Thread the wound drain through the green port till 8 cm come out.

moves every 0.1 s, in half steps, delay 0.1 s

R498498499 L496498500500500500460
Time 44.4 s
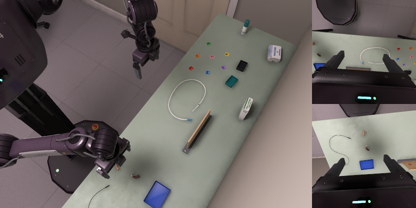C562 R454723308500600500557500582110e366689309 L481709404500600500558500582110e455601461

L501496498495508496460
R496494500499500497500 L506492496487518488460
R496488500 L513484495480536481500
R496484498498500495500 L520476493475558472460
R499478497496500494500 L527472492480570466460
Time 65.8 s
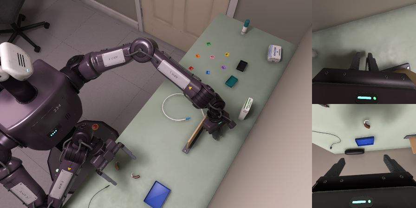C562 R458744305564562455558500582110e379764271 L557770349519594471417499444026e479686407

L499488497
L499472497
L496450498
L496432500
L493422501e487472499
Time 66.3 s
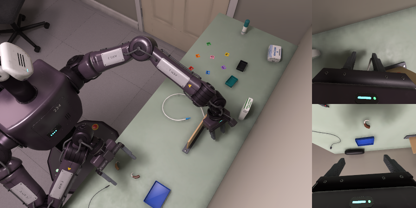C562 R458744305564562455558500582110e379764271 L557762350519594471417499444044e477681407

L492420503e486472498
L493432501e486474497
L494452500e491482496
L496474498
L499490497
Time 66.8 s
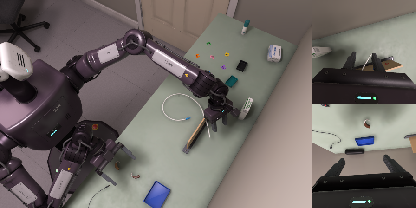C562 R458744305564562455558500582110e379764271 L555744351519594471417499444044e474675407

hold
hold
hold
hold
hold
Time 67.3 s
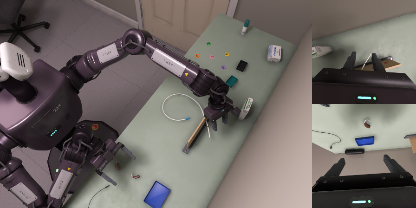C562 R458744305564562455558500582110e379764271 L555744351519594471417499444044e474675407

hold
hold
hold
hold
hold
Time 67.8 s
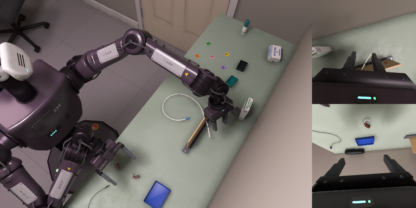C562 R458744305564562455558500582110e379764271 L555744351519594471417499444044e474675407

done
